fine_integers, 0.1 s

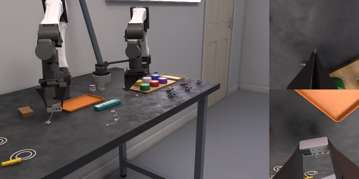R 223 -453 843, 27 -22 -94, 63 78 0, 49. L 268 -106 835, 5 -4 -100, -63 77 -6, 4. Camera 1032 -981 1165, -61 74 -28, 78 63 -2
22300,-45291,84342,9368,26410,-1710,4940,26768,-10622,83499,-10438,29256,-794,369

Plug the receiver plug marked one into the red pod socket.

25604,-45611,87795,9495,24820,-1155,4472,27583,-12859,86582,-10612,29413,-2810,0
